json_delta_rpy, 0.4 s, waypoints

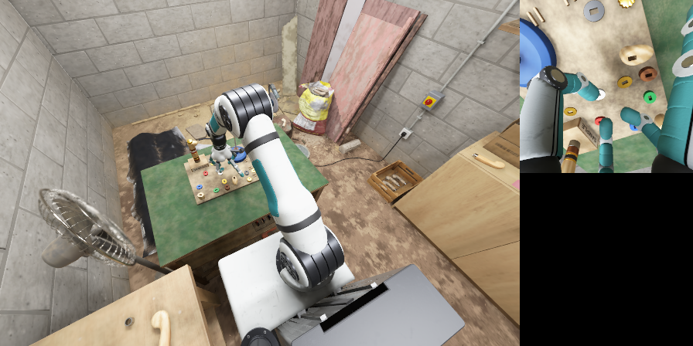R 648 59 103, 0 0 -100, -19 98 0, 38, tips 0 -28 133, 113 -36 129, 16 22 132, -16 21 133, -110 -36 132. Base. Camera 10 156 895, 53 -25 -81, -42 -91 0

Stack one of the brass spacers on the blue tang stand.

{"arm": {"position": {"x": -30.1, "y": 26.8, "z": -63.7}, "rotation": {"roll": 0.2, "pitch": -0.1, "yaw": 3.6}, "thumb": {"thumb_x": 0.0, "thumb_y": -0.4, "thumb_z": -0.4}, "index": {"index_x": -0.8, "index_y": 0.0, "index_z": 0.0}, "middle": {"middle_x": -0.1, "middle_y": 0.0, "middle_z": 0.1}, "ring": {"ring_x": -0.4, "ring_y": 0.2, "ring_z": 0.0}, "little": {"little_x": -3.0, "little_y": -1.1, "little_z": -3.1}}}
